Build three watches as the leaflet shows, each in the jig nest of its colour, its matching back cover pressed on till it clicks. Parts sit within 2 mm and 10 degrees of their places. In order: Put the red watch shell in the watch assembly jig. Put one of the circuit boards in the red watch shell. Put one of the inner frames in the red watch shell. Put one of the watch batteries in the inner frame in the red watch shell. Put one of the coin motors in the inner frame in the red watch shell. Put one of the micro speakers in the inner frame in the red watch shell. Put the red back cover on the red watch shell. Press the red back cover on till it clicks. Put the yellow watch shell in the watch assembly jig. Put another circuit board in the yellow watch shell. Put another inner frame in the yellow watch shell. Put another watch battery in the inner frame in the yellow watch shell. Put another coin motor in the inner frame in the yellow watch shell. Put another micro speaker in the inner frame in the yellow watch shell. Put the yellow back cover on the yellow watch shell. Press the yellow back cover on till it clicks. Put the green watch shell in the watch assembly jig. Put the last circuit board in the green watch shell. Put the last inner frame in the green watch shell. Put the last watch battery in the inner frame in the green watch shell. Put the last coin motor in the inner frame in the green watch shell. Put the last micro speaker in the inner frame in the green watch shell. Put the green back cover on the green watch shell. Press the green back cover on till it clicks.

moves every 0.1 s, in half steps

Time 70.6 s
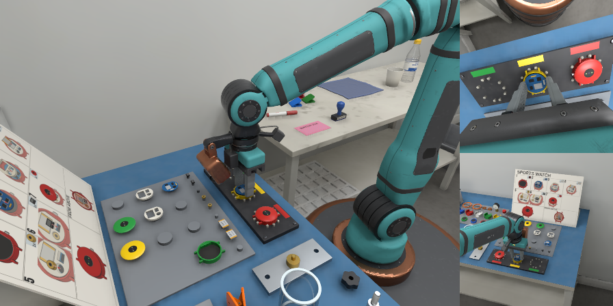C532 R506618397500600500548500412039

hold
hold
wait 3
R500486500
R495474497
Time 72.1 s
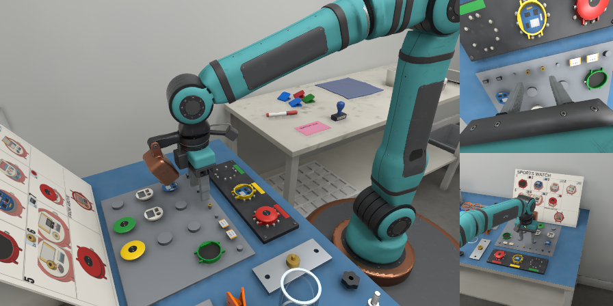C532 R477612387501600500548500412052

R361506454
R373514456
R406526467
R441536479
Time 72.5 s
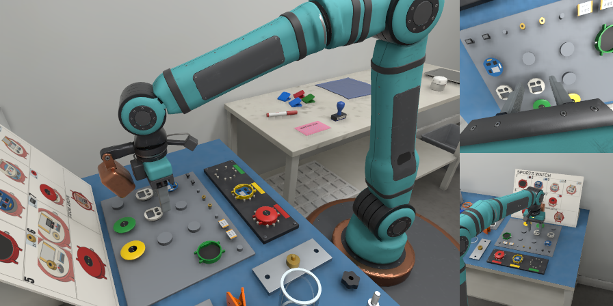C532 R458613381501600500548500412052

R471536491
R490530497
R498522499
R500514500
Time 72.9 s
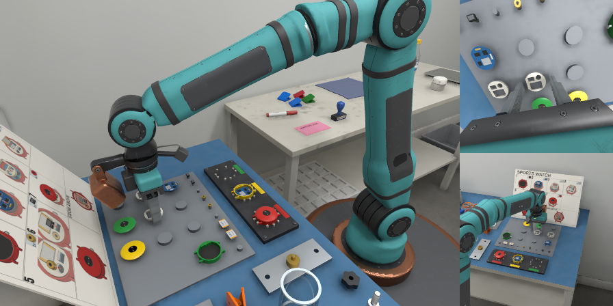C532 R452619379500600500548500412052

hold
R502502501
hold
hold
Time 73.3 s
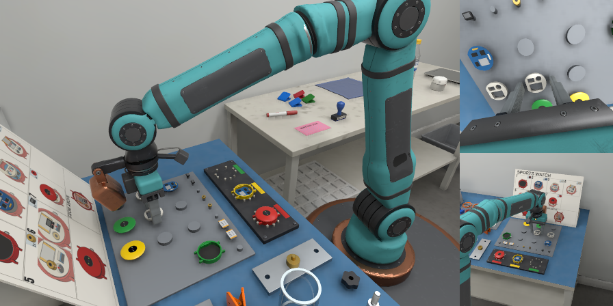C532 R452620379500600500548500412052

hold
R502498501500500500485
hold
hold
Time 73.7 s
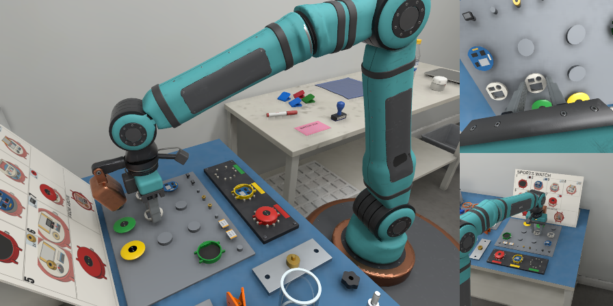C532 R452620379500600500548500412039

R501498498
hold
R501498498499500502497
hold
R502498501
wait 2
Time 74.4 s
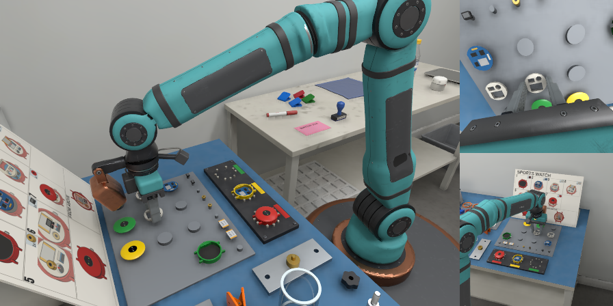C532 R452620379500600500548500412039

R502486501
R508472502
R529454509
R556446519
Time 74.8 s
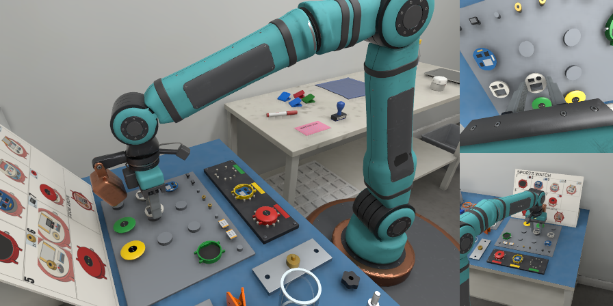C532 R453617379500600500548500412039

R592454532
R621468541
R641484547
R649494549
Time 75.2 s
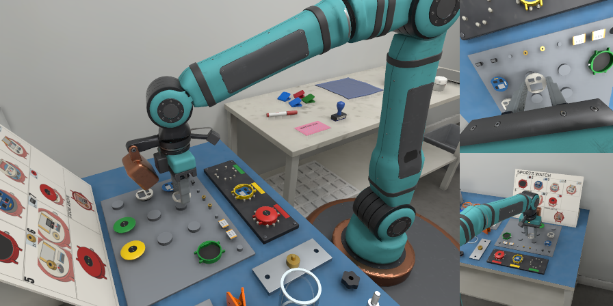C532 R472612385499600500548500412039

R650498550
R650500550
R645502547
R634508543
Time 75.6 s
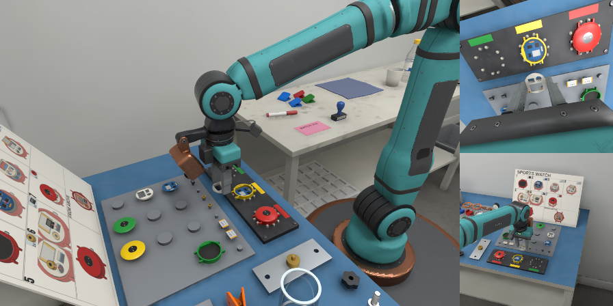C532 R495612393499600499548500412039

R601518532
R567528523
R534530512
R517526507
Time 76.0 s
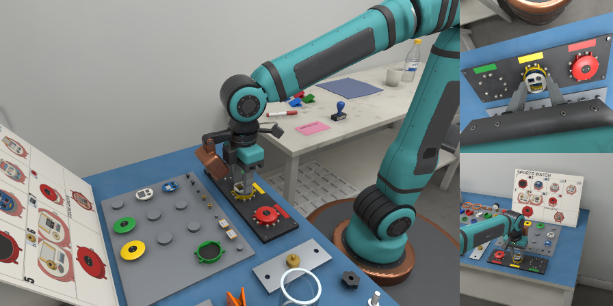C532 R505616396499600500548500412039

R508516502
R504508502
R502504501
hold
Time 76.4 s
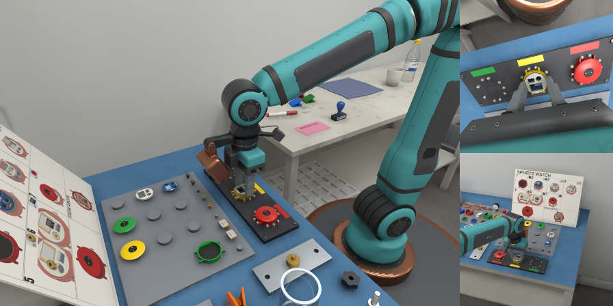C532 R506618397500600500548500412039

hold
hold
hold
R501498498502500501509
hold
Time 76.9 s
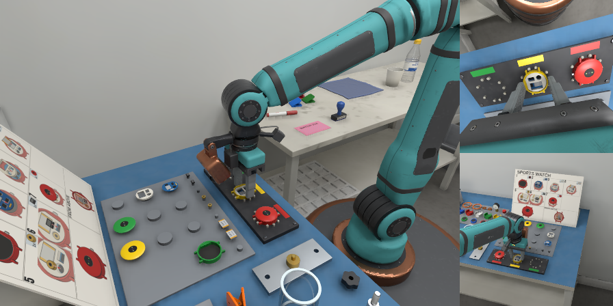C532 R506618396499600500548500412048

hold
R502498501500500500500
hold
hold
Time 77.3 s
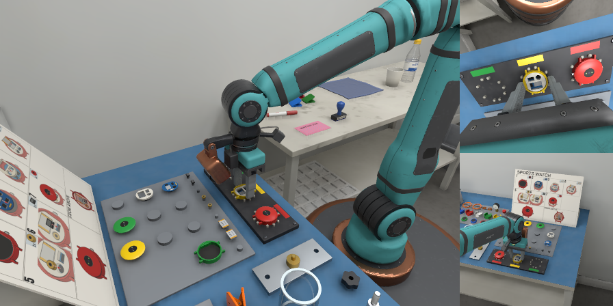C532 R506618396499600500548500412048

hold
R502496501500508500474
R502494501500516500500
R502490501500524500500
R501486498500528500500
